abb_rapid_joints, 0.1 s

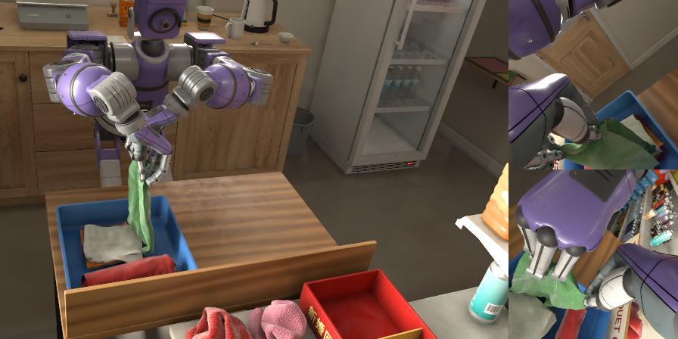R joints 135 21 -80 40 113 -93 -67, 644 -136 254, 8 -12 -99, 0 99 -12, 0, tips 15 40 125, 19 53 126, 4 49 126, -13 47 122. L joints 131 11 -78 70 111 -65 -33, 554 -132 253, 10 -12 -99, 1 99 -12, 0, tips 12 -37 125, 17 -50 125, 4 -52 126, -12 -47 122. Torso joints 338. Base. Camera 1634 -404 927, -75 41 -52, 39 91 16
T_ROB_R: MoveAbsJ [135.0,21.2,-79.6,40.2,112.7,-93.1,-67.0], vmax, fine, tool0;
T_ROB_R: g_MoveTo 0.0;
T_ROB_R: Set_thumb [14.9,39.5,125.4];
T_ROB_R: Set_index [19.5,52.5,126.2];
T_ROB_R: Set_middle [4.2,49.0,126.2];
T_ROB_R: Set_ring [-12.9,46.7,121.9];
T_ROB_L: MoveAbsJ [131.1,10.7,-77.7,70.1,110.8,-64.8,-32.8], vmax, fine, tool0;
T_ROB_L: g_MoveTo 0.0;
T_ROB_L: Set_thumb [11.8,-36.7,125.4];
T_ROB_L: Set_index [17.0,-50.4,125.4];
T_ROB_L: Set_middle [4.2,-51.9,126.0];
T_ROB_L: Set_ring [-12.4,-47.2,121.7];
Set_torso [337.9];
Set_base [0.0,0.0,0.0];

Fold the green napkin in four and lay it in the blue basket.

T_ROB_R: MoveAbsJ [134.3,23.0,-79.7,42.2,111.8,-92.8,-67.4], vmax, fine, tool0;
T_ROB_R: Set_thumb [17.2,63.2,115.6];
T_ROB_R: Set_index [19.5,38.0,120.8];
T_ROB_R: Set_middle [4.8,41.0,122.1];
T_ROB_R: Set_ring [-12.8,47.4,121.1];
T_ROB_L: MoveAbsJ [130.2,9.5,-77.7,69.8,109.8,-63.1,-32.6], vmax, fine, tool0;
T_ROB_L: Set_thumb [17.2,-63.0,115.1];
T_ROB_L: Set_index [19.2,-36.4,119.7];
T_ROB_L: Set_middle [4.7,-43.5,121.9];
T_ROB_L: Set_ring [-12.4,-47.1,121.7];
Set_base [0.0,0.1,0.0];
